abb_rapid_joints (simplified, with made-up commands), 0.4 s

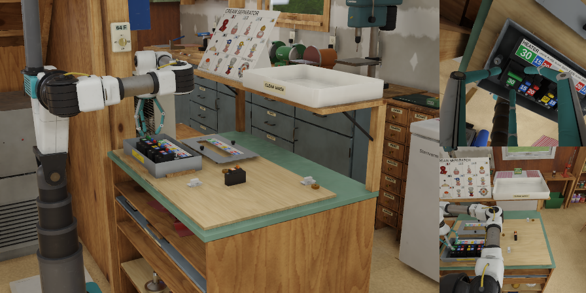R joints 95 3 -88 86 -87 93 -8, 432 163 979, -1 -1 -100, 0 -100 1, 58, tips 0 -35 199, 30 18 199, -31 17 200. Torso joints 348. Base. Camera -300 -1802 1558, 46 84 -30, 88 -48 -1
MoveAbsJ [94.9,3.2,-88.0,85.5,-87.3,92.8,-7.6], v10, fine, tool0;
g_MoveTo 57.5;
Set_thumb [0.0,-35.0,199.2];
Set_index [30.5,17.6,199.4];
Set_middle [-30.7,17.3,199.6];
Set_torso [348.0];
Set_base [0.0,0.0,0.0];

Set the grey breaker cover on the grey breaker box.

MoveAbsJ [95.1,3.0,-87.9,85.1,-87.2,93.0,-7.8], v10, fine, tool0;
g_MoveTo 57.4;
Set_thumb [0.0,-34.6,199.5];
Set_index [30.3,17.6,199.5];
Set_middle [-30.5,17.3,199.7];
Set_base [-0.2,0.2,0.0];
